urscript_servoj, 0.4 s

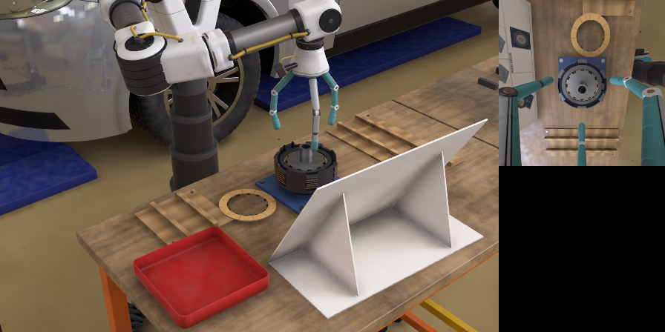R joints 82 34 -75 97 -97 101 99, 496 -70 156, 0 -1 -100, -80 61 0, 129, tips 0 -71 199, 62 35 199, -62 35 199. Torso joints 402. Base. Camera 1372 -1108 906, -61 59 -53, 71 71 -3
servoj([1.4279, 0.5886, -1.3104, 1.7001, -1.6869, 1.7670, 1.7335])
rq_move(66)
set_thumb([0.000, -0.071, 0.199])
set_index([0.062, 0.035, 0.199])
set_middle([-0.062, 0.035, 0.199])
set_torso([0.402])
set_base([0.000, 0.000, 0.0000])

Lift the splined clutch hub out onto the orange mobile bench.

servoj([1.4269, 0.5845, -1.3104, 1.7006, -1.6899, 1.7636, 1.7343])
set_thumb([0.000, -0.072, 0.199])
set_index([0.062, 0.036, 0.199])
set_middle([-0.062, 0.036, 0.199])
set_base([0.000, 0.000, 0.0003])
